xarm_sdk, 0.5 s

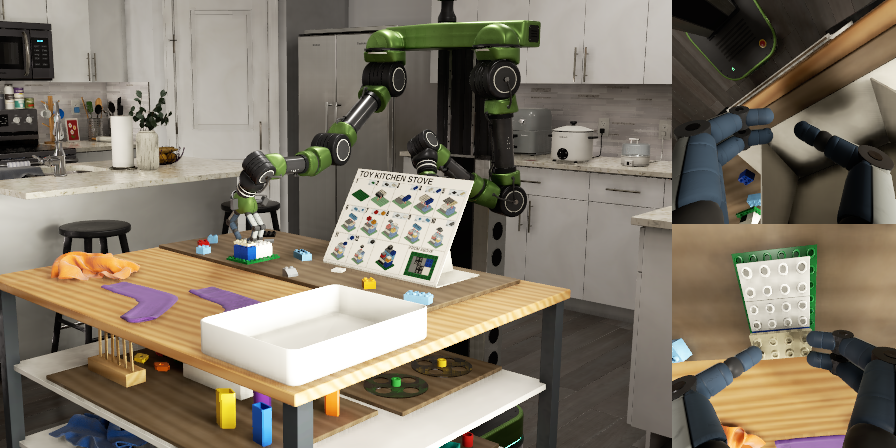R 726 -205 940, -1 1 -100, -1 100 1, 44, tips 0 -31 129, 12 30 131, -12 30 131. L 342 169 994, 0 0 -100, 64 77 0, 20, tips 0 19 129, 12 -18 131, -12 -18 131. Base. Camera 2232 1605 1410, -71 -68 -18, -69 72 0
right.set_servo_cartesian([725.6, -205.3, 939.7, 179.7, -0.8, -179.7])
right.set_gripper_position(294)
right.move_thumb(0.0, -30.5, 129.5)
right.move_index(11.5, 30.1, 131.2)
right.move_middle(-11.5, 30.2, 130.9)
left.set_servo_cartesian([342.1, 169.4, 994.2, -179.9, 0.1, 139.9])
left.set_gripper_position(133)
left.move_thumb(0.0, 18.7, 129.2)
left.move_index(11.5, -18.5, 131.0)
left.move_middle(-11.5, -17.9, 130.8)
base.move(0.0, 0.0, 0.0)

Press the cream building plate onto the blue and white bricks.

right.set_servo_cartesian([722.0, -204.9, 920.5, 179.6, -0.8, -179.6])
right.set_gripper_position(194)
right.move_thumb(0.0, -20.6, 125.2)
right.move_index(11.5, 22.1, 128.4)
right.move_middle(-11.5, 22.2, 128.1)
left.set_servo_cartesian([341.7, 169.6, 994.3, -179.9, 0.0, 139.9])
left.set_gripper_position(135)
left.move_thumb(0.0, 18.9, 129.3)
left.move_index(11.5, -18.9, 131.1)
left.move_middle(-11.5, -17.6, 131.0)
base.move(0.0, -0.1, 0.0)
